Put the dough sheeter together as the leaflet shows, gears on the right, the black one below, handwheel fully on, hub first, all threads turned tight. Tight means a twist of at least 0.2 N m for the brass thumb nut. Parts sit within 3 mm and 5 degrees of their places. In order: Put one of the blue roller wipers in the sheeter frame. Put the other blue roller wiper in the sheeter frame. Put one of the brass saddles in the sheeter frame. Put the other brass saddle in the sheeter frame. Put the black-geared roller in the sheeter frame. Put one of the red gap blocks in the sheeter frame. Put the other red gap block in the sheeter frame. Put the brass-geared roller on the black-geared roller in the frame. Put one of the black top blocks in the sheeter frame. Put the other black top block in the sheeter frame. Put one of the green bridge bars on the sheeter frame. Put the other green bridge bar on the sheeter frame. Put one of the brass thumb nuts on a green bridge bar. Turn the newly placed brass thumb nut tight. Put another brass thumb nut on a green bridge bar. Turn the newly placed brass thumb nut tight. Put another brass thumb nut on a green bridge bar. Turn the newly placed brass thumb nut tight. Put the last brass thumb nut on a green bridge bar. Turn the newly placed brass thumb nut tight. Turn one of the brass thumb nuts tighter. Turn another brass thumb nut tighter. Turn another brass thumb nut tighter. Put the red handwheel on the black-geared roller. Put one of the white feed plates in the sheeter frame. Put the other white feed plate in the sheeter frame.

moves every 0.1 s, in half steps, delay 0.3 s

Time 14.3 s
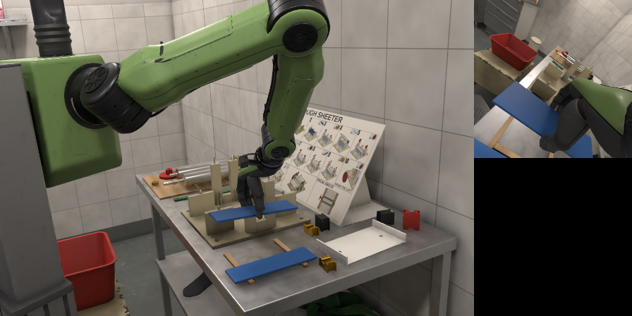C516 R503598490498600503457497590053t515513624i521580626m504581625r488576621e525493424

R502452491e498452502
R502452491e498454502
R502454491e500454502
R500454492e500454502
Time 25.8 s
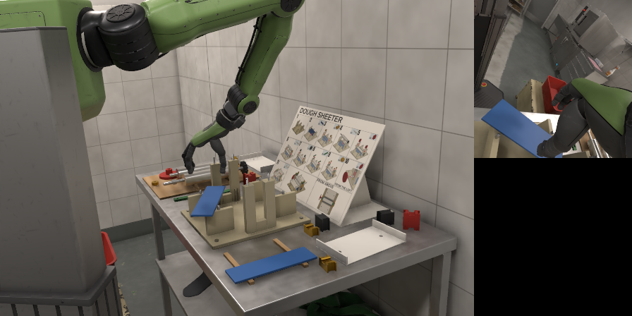C516 R474587532496599512401495510073t515503624i521590625m504591625r487591622e526478499

B503500528
B504500536
B504500544
B505500552
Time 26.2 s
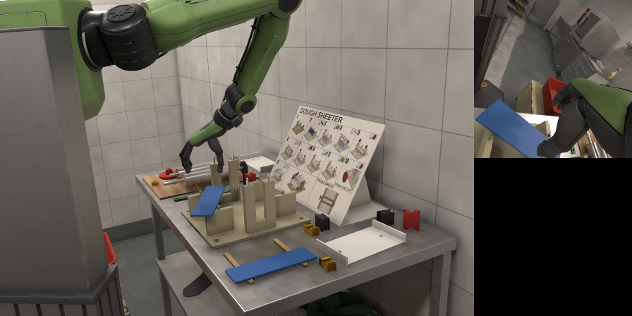C516 R472587535496599512400495507073t515503624i521590625m504591625r487591622e525478503

R499498496 B506500559
B507500564
B507501569
R500498498 B507501574
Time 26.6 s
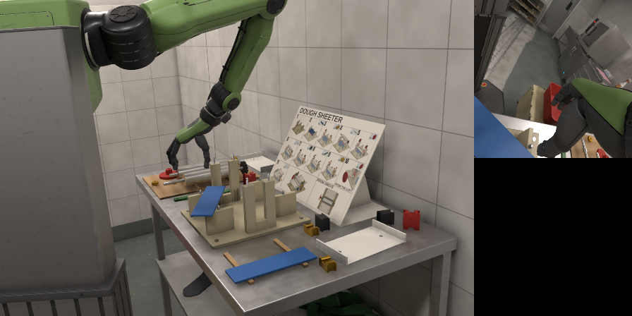C516 R460587546494599511400495492073t515503624i521590625m504591625r487591622e518478520

B508501577
B508501579
B508501580
B508501580
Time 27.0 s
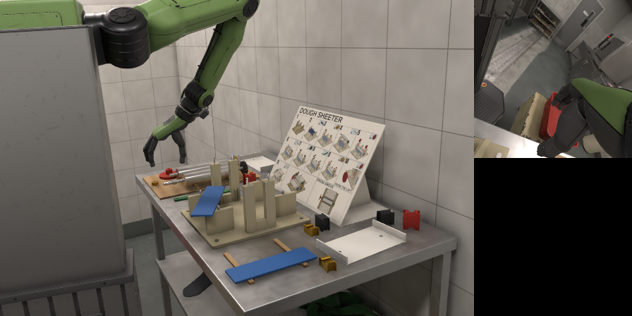C516 R440587560492599510404495471073t515503624i521590625m504591625r487591622e503478546

B508501579
B508501578
B508501575
B507501571
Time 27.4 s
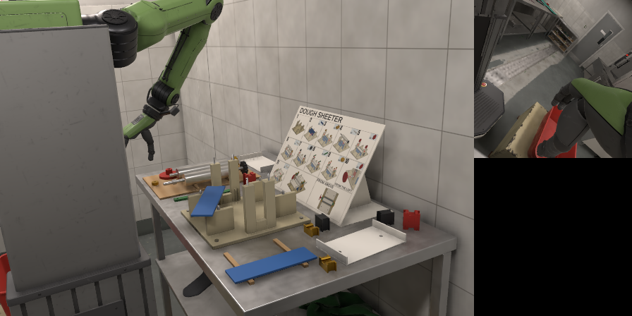C516 R411587570489599507416495446073t515503624i521590625m504591625r487591622e472478576

B507501566
B506501562
B505501555
B504500547
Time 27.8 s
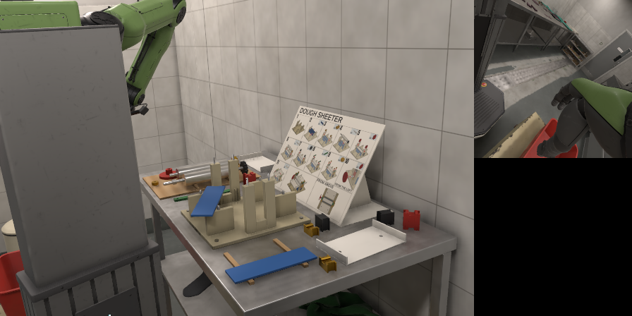C516 R387587572488599505430495429073t515503624i521590625m504591625r487591622e445478592

B504500539
B503500531
B502500522
B501500513
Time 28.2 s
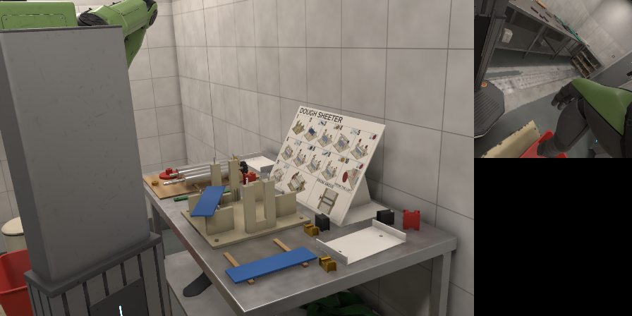C516 R372587571488599503440495420073t515503624i521590625m504591625r487591622e429478597

hold
hold
R503502497t500501500i500499500m500499500
R511516496504506501500t500509500i500491500m500491500r500491500
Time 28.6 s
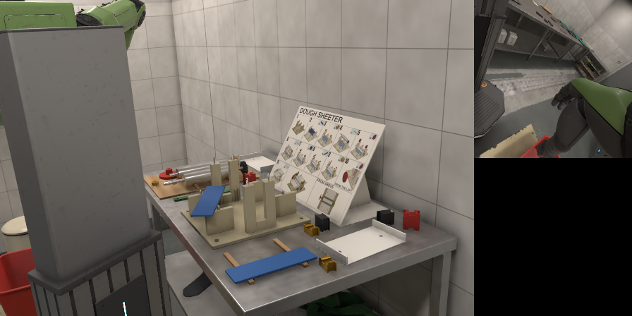C516 R365587569488599502445495417073t515503624i521590625m504591625r487591622e419478600

R523534495511514504500t500512500i500488500m500488500r500489500
R537548492517522504500t500511500i500488500m500488500r500489500
R549552492521526504500t500511500i500488500m500488500r500488500
R556548492525526501500t500510500i500489500m500489500r500488500
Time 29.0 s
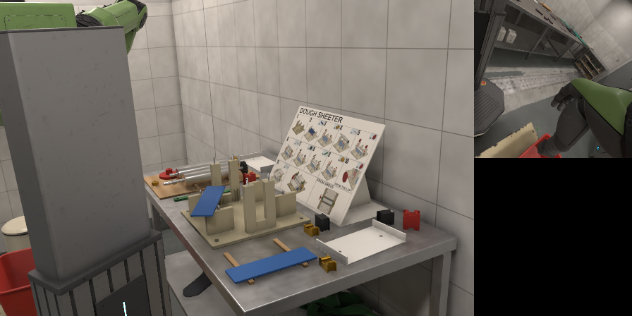C516 R368591569486599507441497419058t515510624i521583625m504583625r487584622e423482600

R558538492524526499500t500509500i500495500m500495500r500494500
R554530495524526497500t500503500i500497500m500496500r500496500
R554524497526524497500m501500500
R554520495525524495500t501504499i500496499m500498500
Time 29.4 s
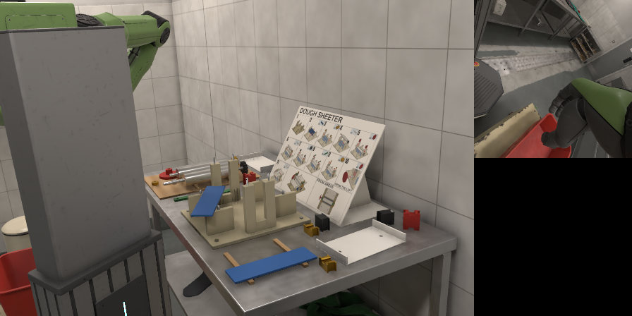C516 R377601569488596524428508431034t515521625i521570625m504570625r487571622e436493598

R554514495523526491500t500502500i500499500m500499500
R558512494522526487500t501506499i500497500m500498500
R559512489519524484500t500499500i500501500m500501500
R564512482516524480500t500499500i500501500m500501500
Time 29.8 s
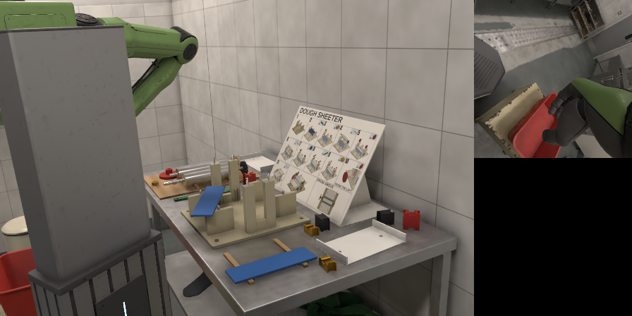C516 R390606569497591542417521449028t515525624i521567625m504569625r488569622e457506587

R567514478514524479500
R570512473511522475500
R571512469506522472500m500499500
R572512462504520471500
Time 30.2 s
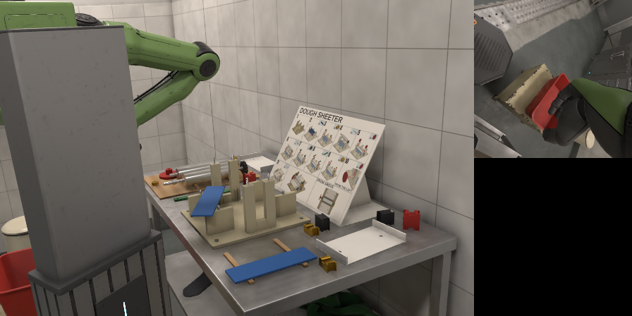C516 R404608567517583553413538469028t515526624i521568625m504569625r488569622e474517568

R569512459500518469500
R568510457498518470500
R566508455495518468500
R562508454493516469500
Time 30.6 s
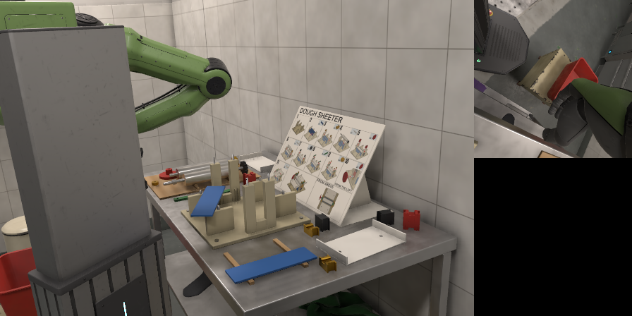C516 R420611560542575551419557484028t515525624i521568625m504568625r488569622e483528546

R556508453491516469500
R550508457491516469500
R544506458489516470500
R541506461489516470500
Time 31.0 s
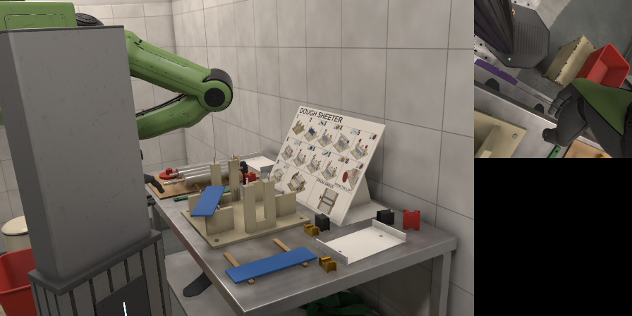C516 R434612551565564542433574490028t515525624i521568625m504568625r488569622e485534529

R539506461487516470500
R537504461487514470500
R535502462486514470500
R533502464486514470500
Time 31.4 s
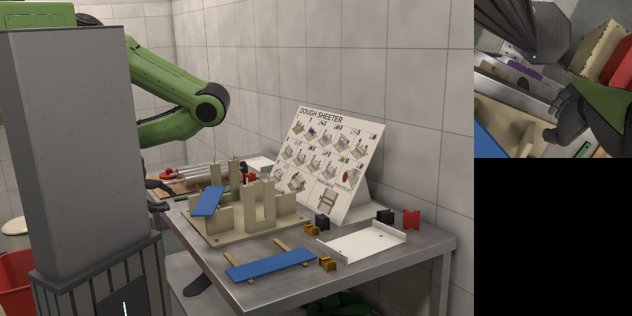C516 R445613542582550528451587491028t515525624i521568625m504568625r488569622e482541517

R532502469487514470500
R531502481490510473500
R529502490493508477500
R522502497496506482500
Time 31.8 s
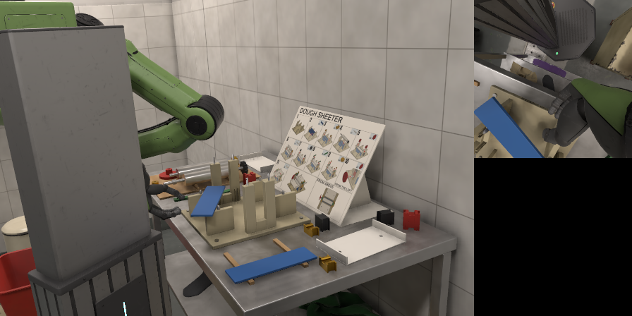C516 R453613534594532514470594485028t515525624i521568625m504568625r488569622e477547510

R516502499497504486500
R508500500
hold
R502500498
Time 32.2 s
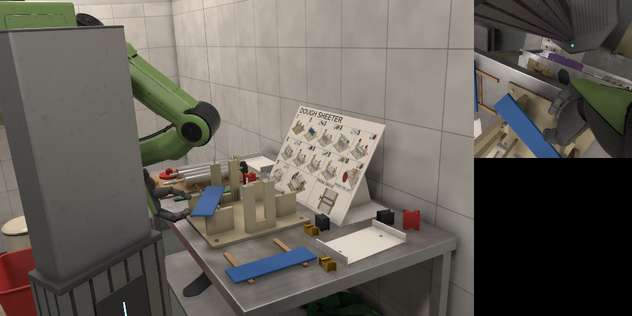C516 R458613532598517508485597482028t515525624i521568625m504568625r488569622e474551509

hold
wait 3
R500502498
hold
hold
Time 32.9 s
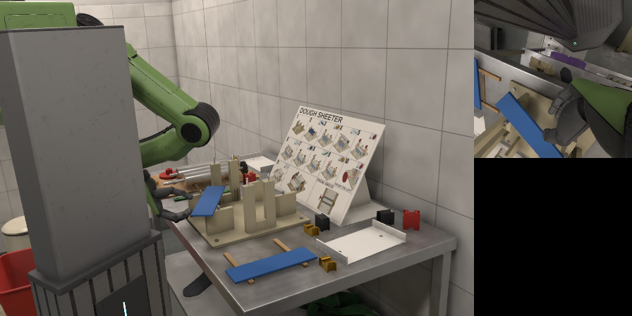C516 R459613532599515507487597481028t515525624i521568625m504568625r488569622e474552510

hold
R493500497500500502500
R489500498501500504500
R491500498
hold
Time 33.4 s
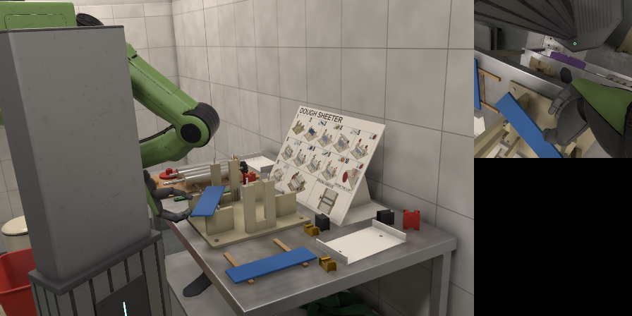C516 R459613532599515507486597481028t515525624i521568625m504568625r488569622e474552510

R500500498
hold
R506500499
R526498498501498494500
R549496498502498489500
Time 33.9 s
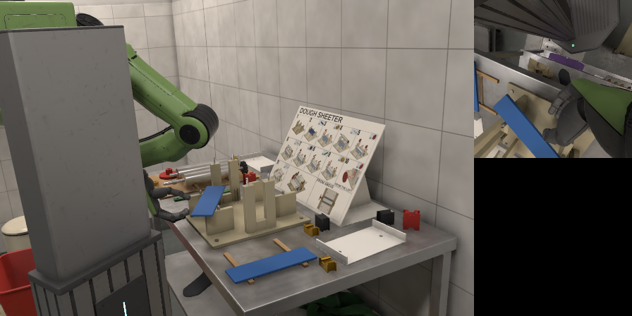C516 R457613532598517507485597481028t515525624i521568625m504568625r488569622e473553510

R563496499503496487500
R565496498501496487500
R553494499502496489500
R538494498503498493500
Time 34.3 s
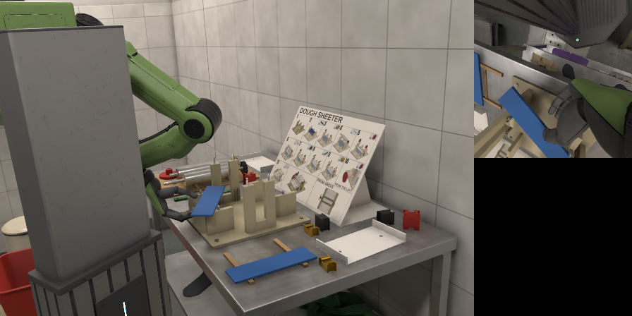C516 R466612532599510509492598482028t515525624i521568625m504568625r488569622e477547511

R520498498
hold
hold
hold
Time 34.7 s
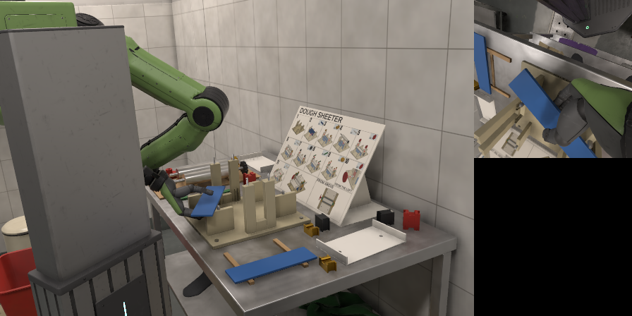C516 R475611532599504511498599483028t515525624i521568625m504568625r488569622e480543513

hold
hold
R499500496
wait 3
Rt500504500i500496500m500495500r500494500
hold
Rt500504500i500495500m500495500r500494500
Rt500504500i500495500m500495500r500494500
Ri500495500m500495500r500494500
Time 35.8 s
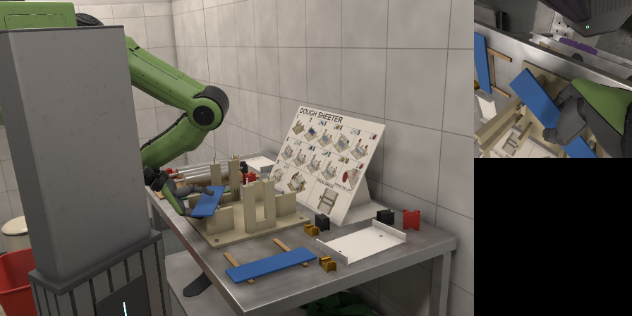C516 R475611532599504511497599483022t515528624i521565625m504564625r487564622e481542513

Rt500503500i500495500m500495500r500494499
Rt500504500i500495500m500495500r500494499
Ri500495500m500495500r500494500
Rt500504500i500495500m500495500
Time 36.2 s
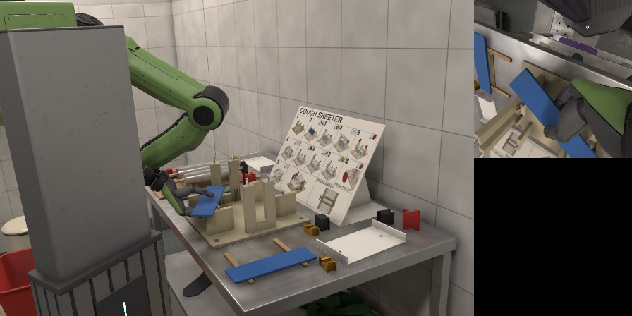C516 R475611532599504511497599483013t515532624i521560625m504559625r487558622e481542513

Rt500504500i500500499m500495500
Rt500502500
Rt500507498i500494498m500498499r500497500
Rt501516494i499489497m500496497
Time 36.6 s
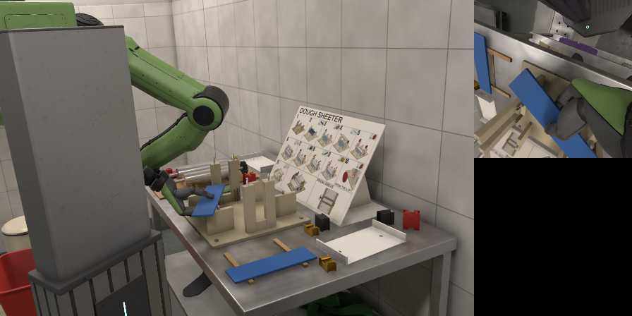C516 R475611532599504511497599483004t515535624i521555626m504553626r487552622e481542513

Rt502522491i499486495m501494496
Rr501496498
Rt502521491i500486494m501493496r501495498
Ri499486495
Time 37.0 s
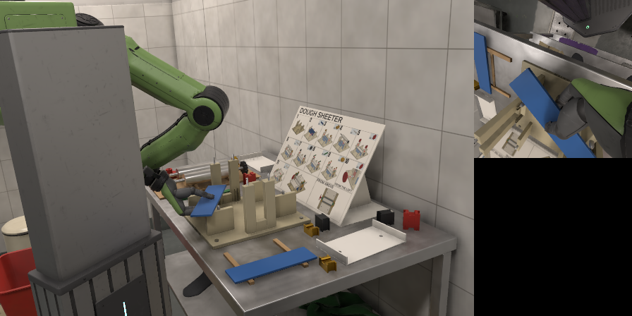C516 R475611532599504511497599483001t516537624i520554625m504552625r487550622e481542513

Ri499486495r501496498
hold
R500496498
R500482498e498486500
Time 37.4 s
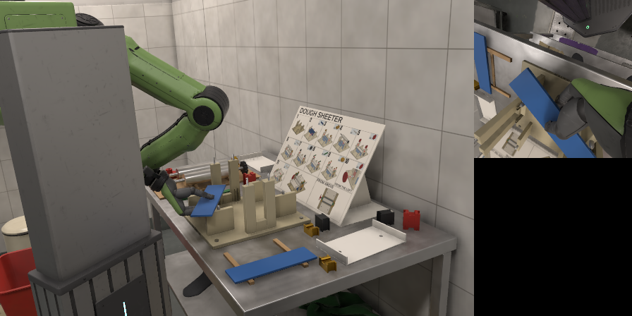C516 R475611532599504511497599483000t516537624i521554625m505552625r487549622e481542513

R502466498m499494497r500498499e498468500
R502454498e500456502
R502448498e502454502
R502448500e500454502
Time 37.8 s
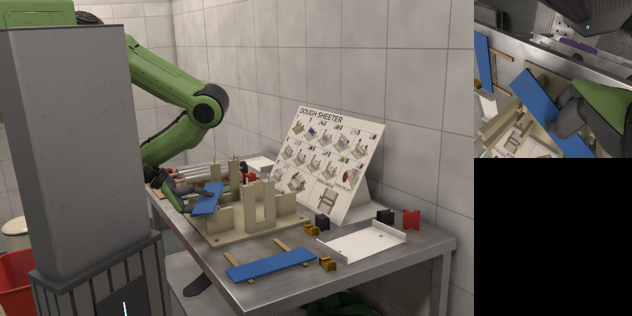C516 R475607532599504511498599483000t516537624i522554626m505552625r488549622e481539513

R502458500e498460500
R502472500e496470499
R500488498
hold
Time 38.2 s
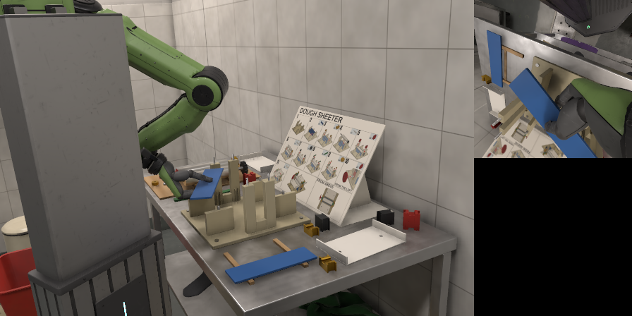C516 R475596532599504511498599484000t516537624i522554626m503551625r487549622e481528513

Rt500522491i498485493
hold
hold
R481496496505504505500
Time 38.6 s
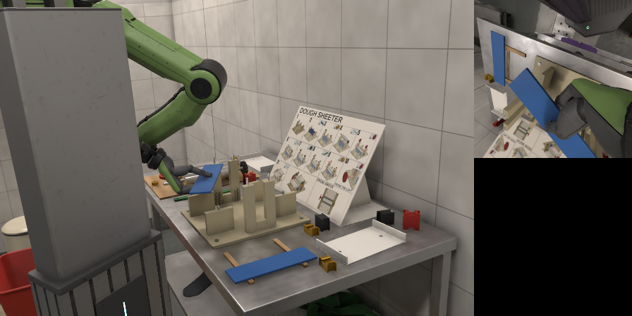C516 R475595532599504511497599483000t516537624i522553626m503551625r487549622e481526513

R458494497513508512500
R440490507520510516500
R432488518525512519500m501495498
R435488532528510518500
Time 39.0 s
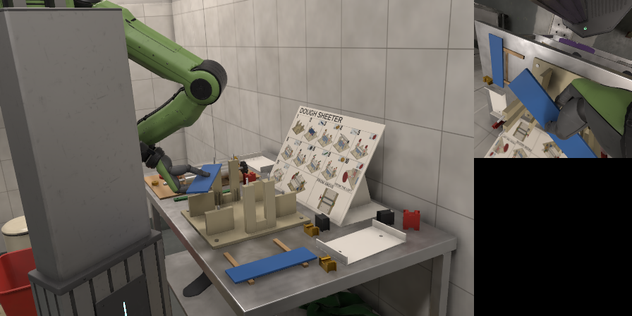C516 R472594532599507509494599486000t516537624i522553625m503551625r487549622e480527513

R443488547530508518500
R449486558530506516500
R454482563532504516500
R456480564532504516500
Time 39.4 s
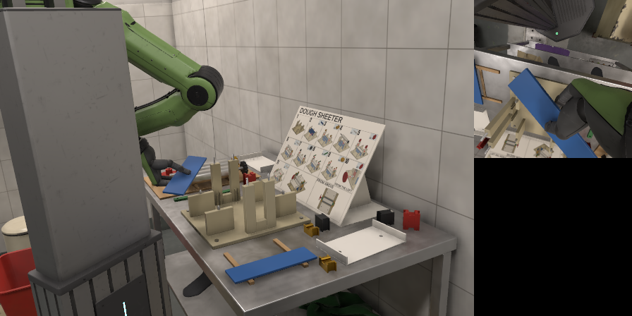C516 R456592539598521504479597509000t516537624i522553625m504551625r487549622e478531518

R458480564532504516500
R459478566532504516500
R461476568532504516500
R463474567534506515500
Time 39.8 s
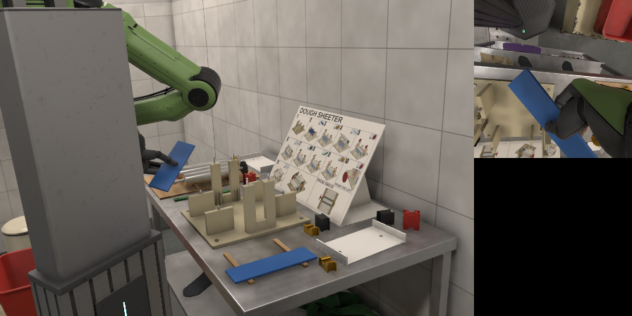C516 R447589552595530506469590530000t516537624i522553625m504551625r487549622e476532526

R465472567532506516500
R465468565532506516500
R462466563532506516500
R460464560530506518500
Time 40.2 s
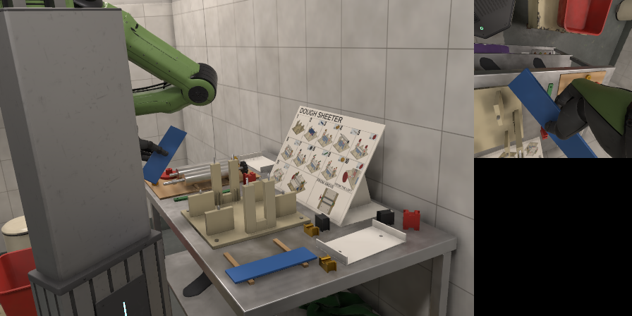C516 R437583569591540511460574555000t516537624i522553625m504551625r487549622e474530543

R458462554528506518500
R461462545525504519500
R464466534520502516500
R474474522515502513500t500521492i498484493
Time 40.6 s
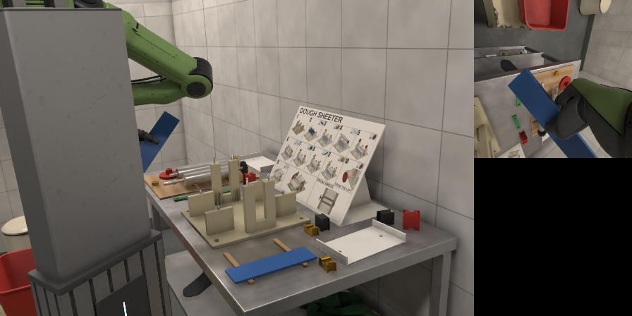C516 R429577582586548516456556570000t516537624i522553625m504551625r487549622e471528553

R483480514510502510500
R491488506
R498496500502500502500
hold
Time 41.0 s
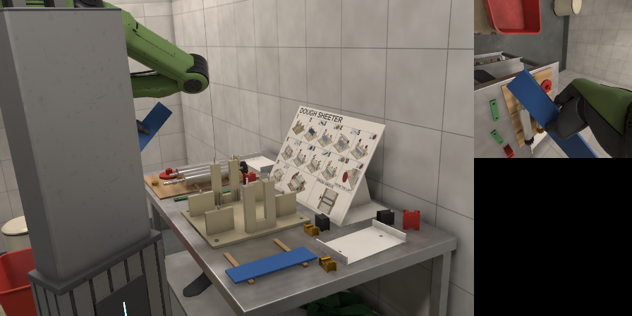C516 R421571590580556521452540578001t516535625i526550625m504551625r487550622e467525561

hold
Rt500525490i493487493m501497498r501495498
hold
R501500496 B500500499
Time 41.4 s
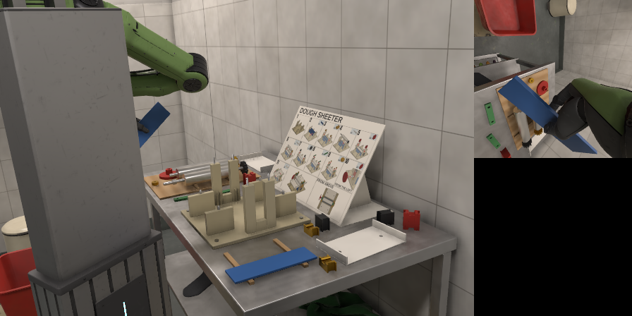C516 R421570590580556522451539578001t516534625i526549624m504551625r487550622e467525562

Rt501524490i496487494m500497499 B501500492
B502500483
B503500473
R503500497 B504500464
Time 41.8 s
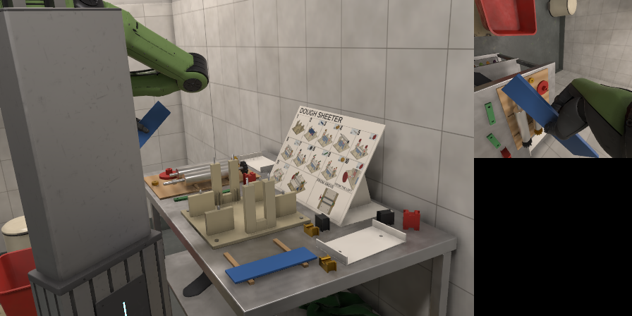C516 R421570590580556522452539578001t516535625i523550625m505551625r487550622e467525561

B505500455
B505500448
R503498497 B505500442
B506500436
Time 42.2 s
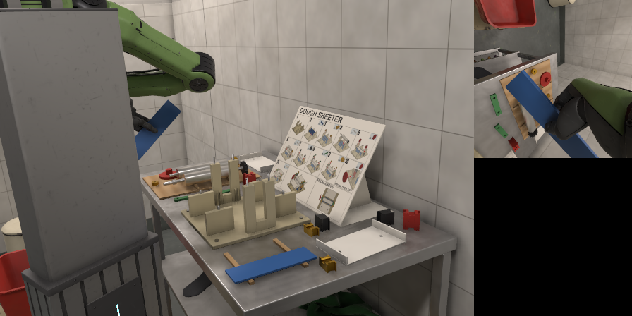C516 R430570588582556514459539582001t516536624i522552625m504551625r487549622e473524557

B507500431
R502500498 B508499427
B508499423
R502500498 B508499421
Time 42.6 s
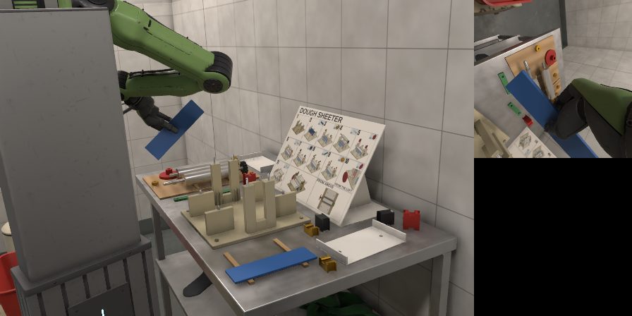C516 R452570580583556497477539589001t516536624i522552625m504551625r487549622e488524540

B508499419
B509499419
B509499420
B508499423
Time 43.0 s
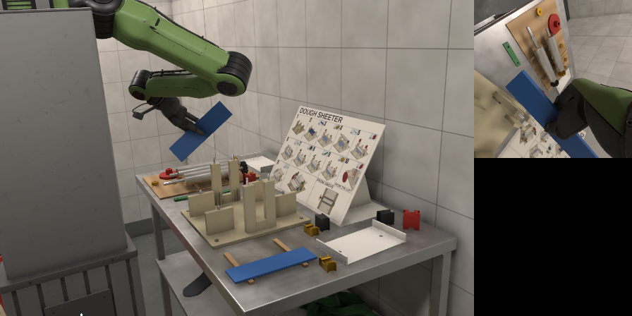C516 R473570567580556477499539592001t516536624i522552625m504551625r487549622e499524519

B507499425
B507499430
B507499434
B506499440
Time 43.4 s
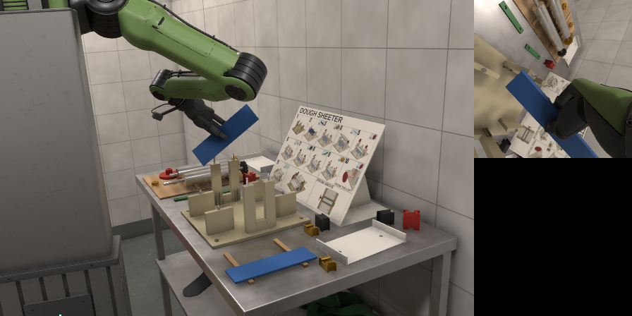C516 R489570551573556461519539590001t516536624i522552625m504551625r487549622e503524501

B505499447
B505500454
B504500462
B503500470
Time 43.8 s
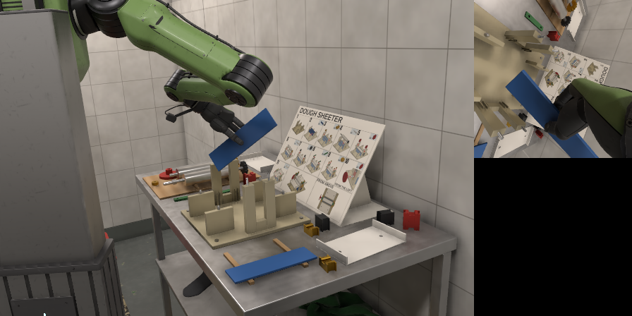C516 R500570533564556447536539585001t516536624i522552625m504551625r487549622e504524481

B502500479
R500498500 B501500488
hold
hold
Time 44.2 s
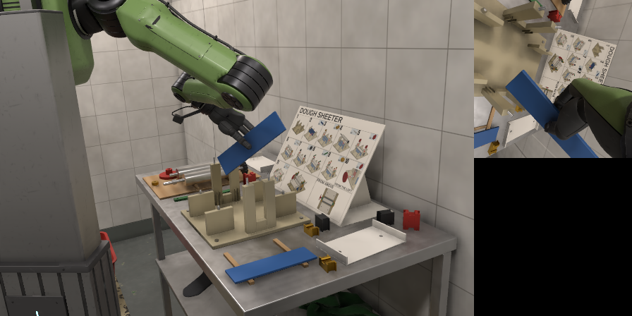C516 R505570523558556441545539580001t516536624i522552625m504551625r487549622e503524469

R500500498
hold
hold
hold
R500492498e498494500
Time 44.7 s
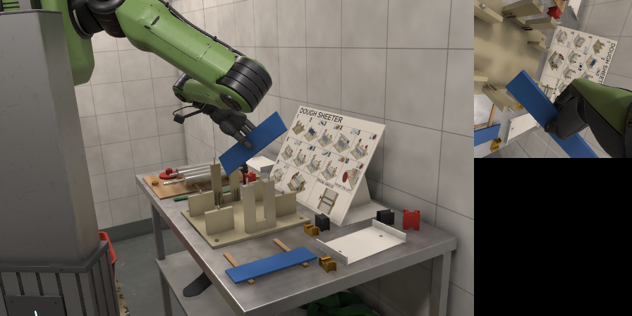C516 R505570522557556440546539580001t516536624i522552625m504551625r487549622e503524468

R500478498e498480500
R500466498e500468500
R499466496e500466500
R501478496e500478500
hold
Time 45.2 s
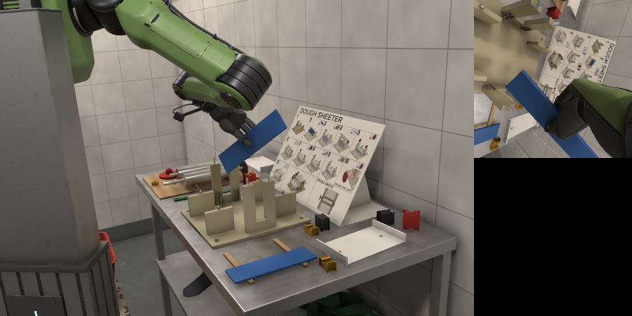C516 R505568522557556440546539580001t516536624i522552625m504551625r487549622e503522468

hold
hold
hold
hold
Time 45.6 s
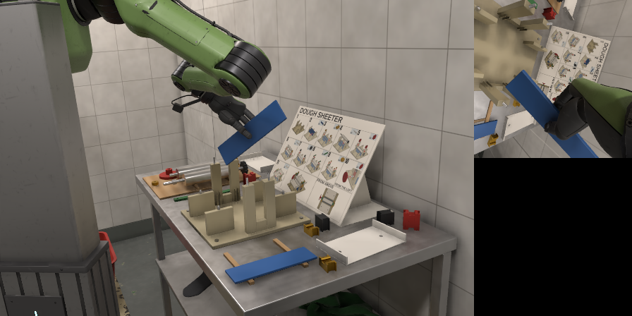C516 R505563522557556440546539580001t516536624i522552625m504551625r487549622e503517467

R501504506506506501500
R503510516513512501500
R505516523519518502500
R508518529523524503500
